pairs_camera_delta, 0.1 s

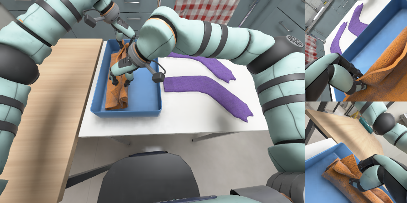R -101 -59 361, -13 44 89, -99 -2 -14, 7, tips 12 35 103, 19 53 105, 3 55 105. L -108 -222 442, -20 45 87, -98 -4 -20, 5, tips 12 -21 105, 18 -39 105, 3 -36 104. Base. Head -6 46. Camera 392, 3 -44 -90

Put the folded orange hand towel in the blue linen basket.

R: position x=+12 y=+3 z=+9 rotation rx=-0.6 ry=-0.5 rz=+0.2 grip=-7 thumb thumb_x=+4 thumb_y=+25 thumb_z=-14 index index_x=-3 index_y=-20 index_z=-9 middle middle_x=+1 middle_y=-9 middle_z=-4 | L: position x=+13 y=+3 z=+9 rotation rx=+0.4 ry=-0.9 rz=+0.5 grip=-4 thumb thumb_x=+4 thumb_y=-35 thumb_z=-15 index index_x=-3 index_y=+21 index_z=-12 middle middle_x=+2 middle_y=+8 middle_z=-5 | base forward=+0 left=+0 turn_left=+0.0 | head pan=+0.1 tilt=-0.1
